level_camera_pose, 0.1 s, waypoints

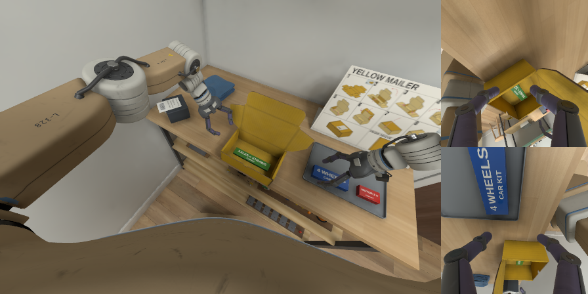R 376 501 213, -33 92 20, -52 0 -86, 79, tips 0 -48 146, 0 48 147. L 14 482 404, 48 87 -13, 78 -35 52, 53, tips 0 35 146, 0 -34 147. Base. Head 5 57. Camera 601, 0 84 54, 100 0 0
R594625303467592520448500414079t500500500i500500500 L504621351548587487578465552053t500500500i500500500 B500500500 E500500

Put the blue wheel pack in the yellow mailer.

R609629305469593521445500416080 L503621351548587488577465553052i500500499
